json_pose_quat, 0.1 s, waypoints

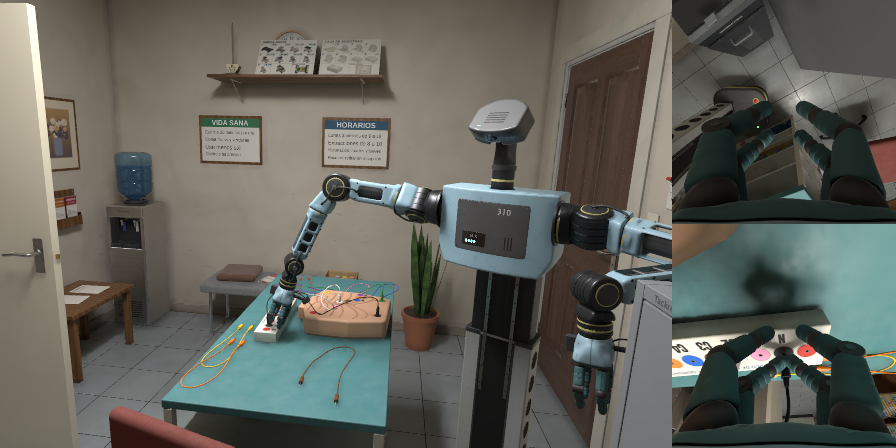R 294 -651 59, 16 -22 -96, 89 46 4, 21, tips 18 -17 131, 19 20 132, -19 8 130, -19 -3 128. L 368 321 207, -1 10 -100, 100 1 0, 24, tips 19 20 131, 19 -20 131, -19 -20 131, -19 20 131. Base. Camera 1286 400 693, -77 -61 -19, -63 78 2
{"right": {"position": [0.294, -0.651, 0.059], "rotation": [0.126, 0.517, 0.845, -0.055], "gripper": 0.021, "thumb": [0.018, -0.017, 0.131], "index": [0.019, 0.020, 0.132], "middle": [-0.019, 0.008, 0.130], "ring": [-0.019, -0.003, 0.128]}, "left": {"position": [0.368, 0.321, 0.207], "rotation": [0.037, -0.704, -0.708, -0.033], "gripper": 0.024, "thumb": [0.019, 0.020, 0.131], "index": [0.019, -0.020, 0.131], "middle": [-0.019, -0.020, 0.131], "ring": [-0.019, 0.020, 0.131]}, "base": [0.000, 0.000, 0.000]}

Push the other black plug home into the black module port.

{"right": {"position": [0.294, -0.648, 0.060], "gripper": 0.028, "thumb": [0.012, -0.025, 0.132], "index": [0.019, 0.022, 0.133], "middle": [-0.019, 0.013, 0.130], "ring": [-0.019, -0.008, 0.128]}, "left": {"position": [0.369, 0.319, 0.207], "rotation": [0.035, -0.704, -0.708, -0.035], "middle": [-0.019, -0.021, 0.131]}}
